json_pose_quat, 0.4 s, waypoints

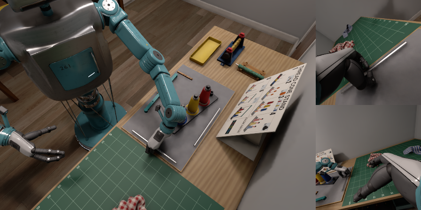R 448 -205 209, 10 86 -50, 99 -12 0, 96, tips 15 -12 123, 21 106 124, 4 106 125. L 612 109 13, -7 -2 -100, -29 96 0, 5, tips 18 -32 106, 18 -61 107, 6 -43 73. Base. Camera 878 -73 860, -44 33 -84, 59 81 1
{"right": {"position": [0.448, -0.205, 0.209], "rotation": [0.332, -0.650, -0.573, -0.373], "gripper": 0.096, "thumb": [0.015, -0.012, 0.123], "index": [0.021, 0.106, 0.124], "middle": [0.004, 0.106, 0.125]}, "left": {"position": [0.612, 0.109, 0.013], "rotation": [0.034, 0.144, -0.989, 0.004], "gripper": 0.005, "thumb": [0.018, -0.032, 0.106], "index": [0.018, -0.061, 0.107], "middle": [0.006, -0.043, 0.073]}, "base": [0.000, 0.000, 0.000]}

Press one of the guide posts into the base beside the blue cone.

{"left": {"position": [0.611, 0.109, 0.005], "thumb": [0.018, -0.033, 0.106], "index": [0.018, -0.060, 0.108], "middle": [0.006, -0.043, 0.074]}}
